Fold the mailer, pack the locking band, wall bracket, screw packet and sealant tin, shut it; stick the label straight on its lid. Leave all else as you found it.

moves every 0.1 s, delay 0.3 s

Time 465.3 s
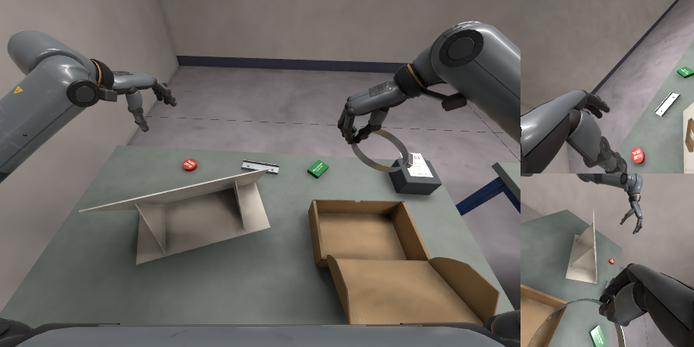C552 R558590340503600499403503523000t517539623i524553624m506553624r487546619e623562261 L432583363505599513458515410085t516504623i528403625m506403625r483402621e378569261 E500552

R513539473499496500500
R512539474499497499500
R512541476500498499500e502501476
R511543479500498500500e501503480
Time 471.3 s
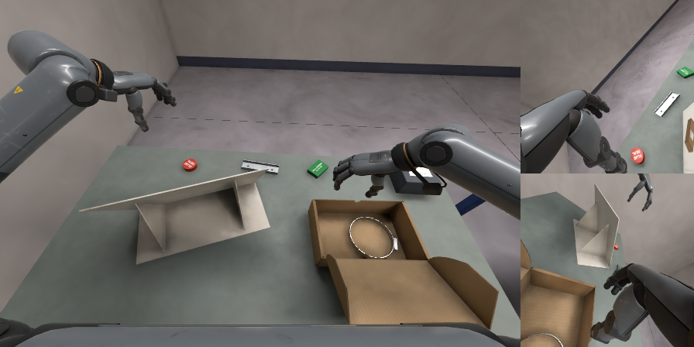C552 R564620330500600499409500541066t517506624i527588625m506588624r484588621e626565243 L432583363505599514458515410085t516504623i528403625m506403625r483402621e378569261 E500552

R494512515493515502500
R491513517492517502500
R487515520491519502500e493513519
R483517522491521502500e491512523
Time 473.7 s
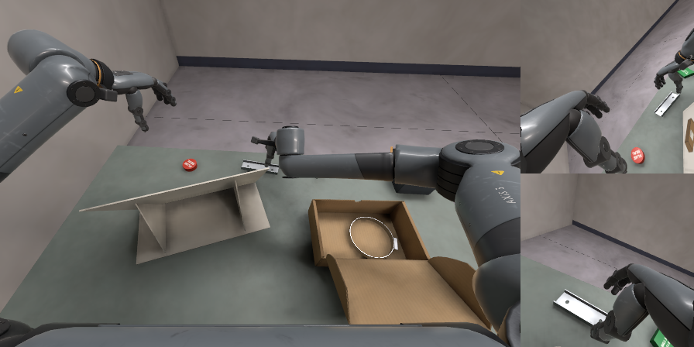C552 R506639381475596510519495598066t517506624i527588625m506588624r484588621e585567303 L432582363505599514458515410085t516504623i528403625m506403625r483402621e378569261 E500552

hold
hold
hold
R499523504
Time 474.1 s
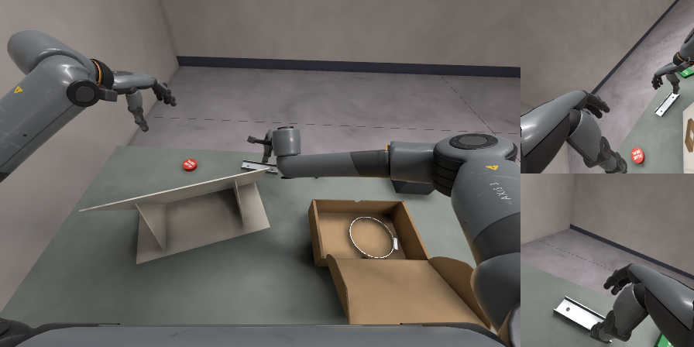C552 R505639382474596512519493598066t517506624i527588625m506588624r484588621e585566304 L432582363505599514458515410085t516504623i528403625m506403625r483402621e378569261 E500552

R499544507
R499545505
R499535502e486520498
R500525499e490512499
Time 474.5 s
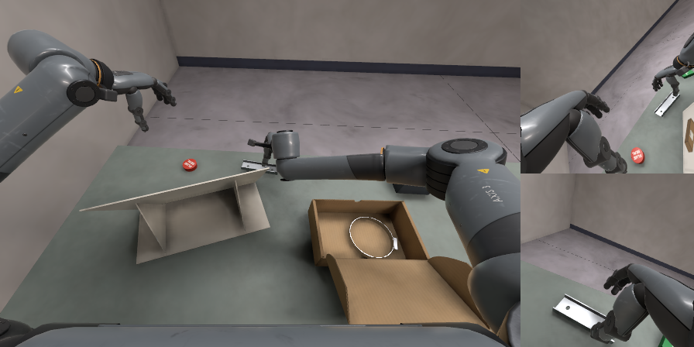C552 R505648384474596511518493598066t517506624i527588625m506588624r484588621e581572304 L432582364505599514458515410085t516504623i528403625m506403625r483402621e378569262 E500552

R500515499
R500507499
hold
R501502500
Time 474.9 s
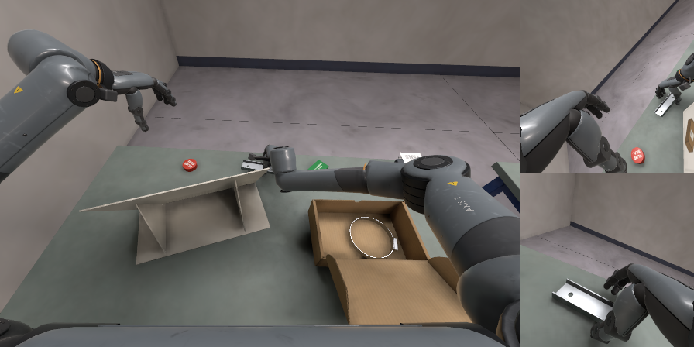C552 R505660384474596512518493598066t517506624i527588625m506588624r484588621e577578303 L432583363505599514458515410085t516504623i528403625m506403625r483402621e378569261 E500552

hold
Rt500503500i500497500m500497500r500497500
R501501500t500505500i500495500m500495500r500495500
hold
Rt500505500i500495500m500495500r500495500
Rt500504500i500495500m500495500r500495500
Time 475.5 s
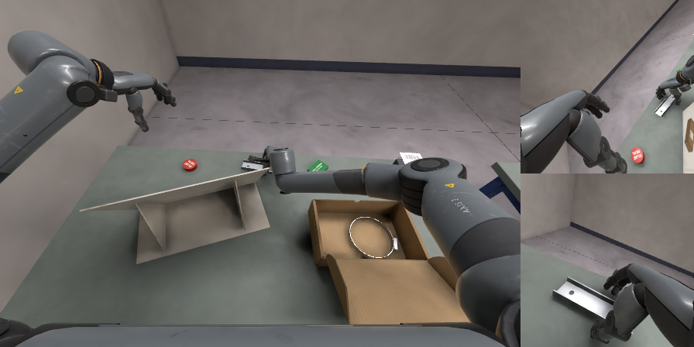C552 R505660384474596512518493598062t517507624i527586625m506585624r484587621e577579303 L432583363505599514458515410085t516504623i528403625m506403625r483402621e378569261 E500552

Rt500504500i500495500m500495500r500495500
Rt500504500i500495500m500495500r500495500
Rt500504500i500495500m500495500r500495500
Rt500504500i500495500m500496500r500495500
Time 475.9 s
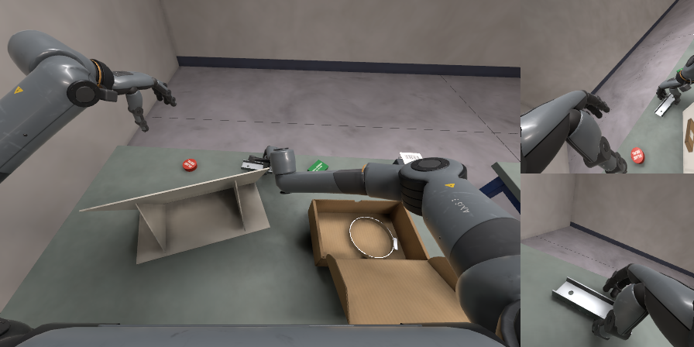C552 R505660384474596512518493598051t517512624i527580625m506579624r484583621e577579303 L432583363505599514458515410085t516504623i528403625m506403625r483402621e378569261 E500552

Rt500504500i500495500m500496500r500495500
R500501500t500499500i500495500m500496500r500495500
Ri500495500m500496500r500495500
R500500500i499495500m500496500r500495500
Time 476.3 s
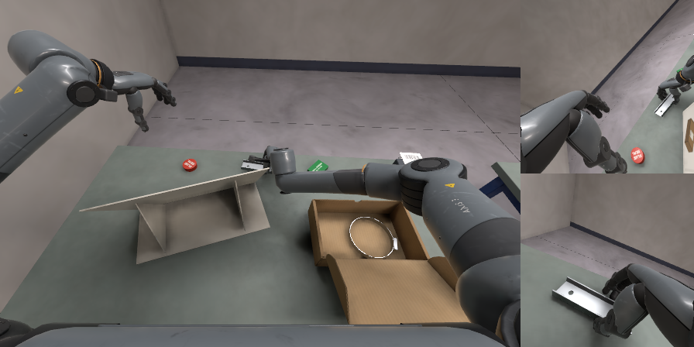C552 R505660384474596512518493598041t517516624i526574625m506574624r485579621e577579303 L432583363505599514458515410085t516504623i528403625m506403625r483402621e378569261 E500552

R500493499i500499500m500496500r500495500
R500484499i500501500m500496500r500495500
R499470501m500495500r500495500
R499463501m500495500r500495500e510478505
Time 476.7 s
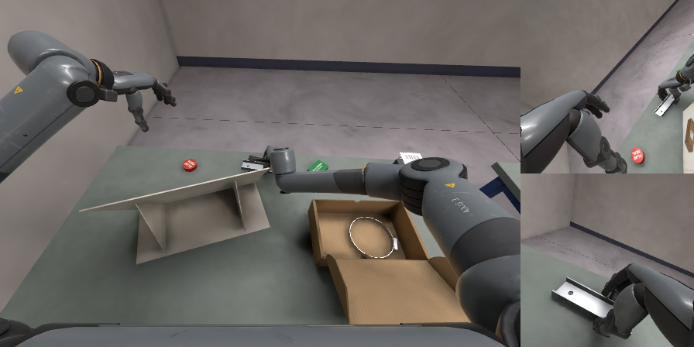C552 R505659384474596512519493598039t517514624i526569625m506569624r485573621e578578302 L432583363505599514458515410085t516504623i528403625m506403625r483402621e378569261 E500552

R500474500m500495500r500495500
Rm500495500r500495500
R500499500m500495500r500495500
Rm500495500r500495500
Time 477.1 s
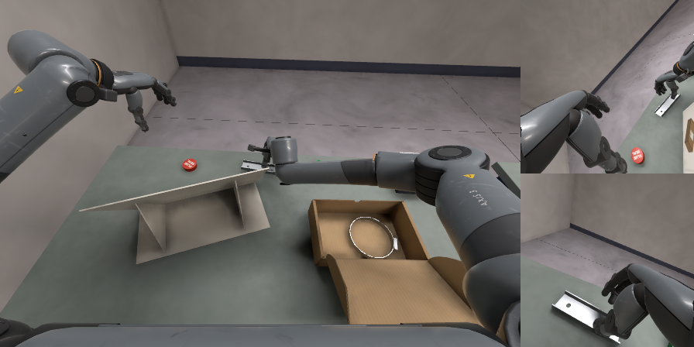C552 R505647384474596512519493598036t517514624i526571625m506563624r486567621e581571304 L432582363505599514458515410085t516504623i528403625m506403625r483402621e378569261 E500552

Rm500495500r500495500
Rm500495500r500495500
Rm500495500r500495500
Rt500507500i500497500m500499500r500497500
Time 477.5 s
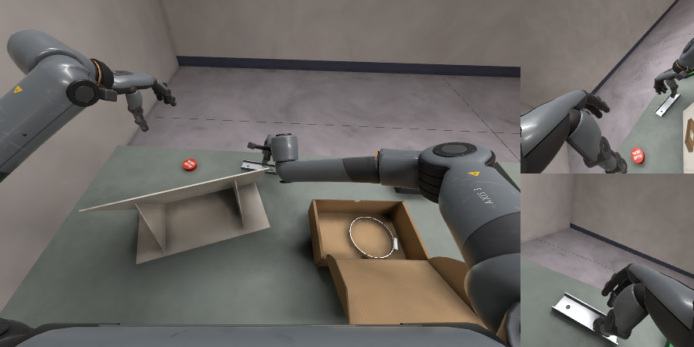C552 R505646384474596512519493598033t517514624i526571625m506557625r486561621e582571304 L432582363505599514458515410085t516504623i528403625m506403625r483402621e378569261 E500552

Rt501519497i499490498m500497498
Rt500507500i500495500m500498500r500496500
Rt500506500i500495500r500495500
Rt500502501i500497501
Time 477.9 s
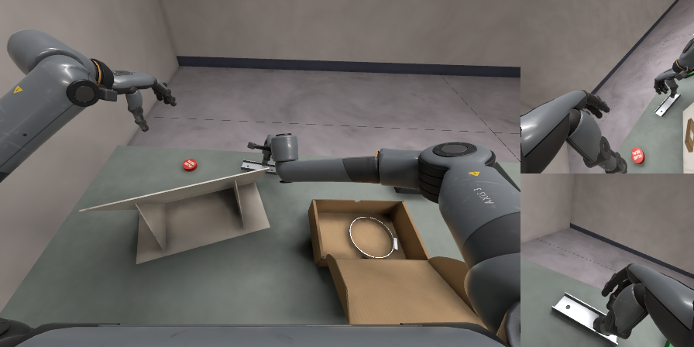C552 R505646384474596512519493598022t517521623i525567625m506553624r487557621e582571304 L432582363505599514458515410085t516504623i528403625m506403625r483402621e378569261 E500552

Rt500505500i500495500
Rt500505500i499494500r500499500
Rt500505500i499494500
Rt500505500i499494500
